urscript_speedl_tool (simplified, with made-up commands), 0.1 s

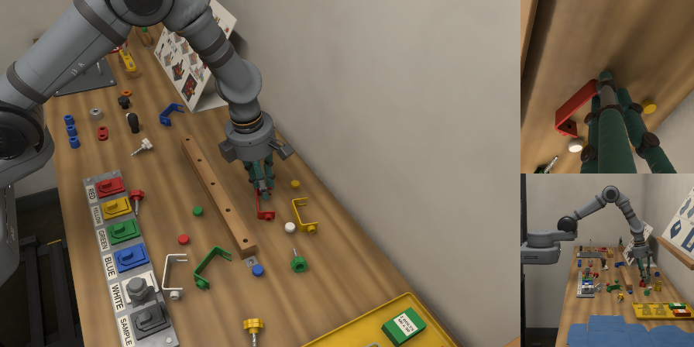R 36 652 637, 21 98 4, -9 -2 100, 22. Base. Camera 672, 3 69 73, 100 -4 0

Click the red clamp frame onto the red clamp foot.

speedl(in_tool([-0.003, 0.000, -0.009, 0.00, 0.00, 0.00]), a=5)
rq_move(211)
set_base([0.000, 0.000, 0.00])
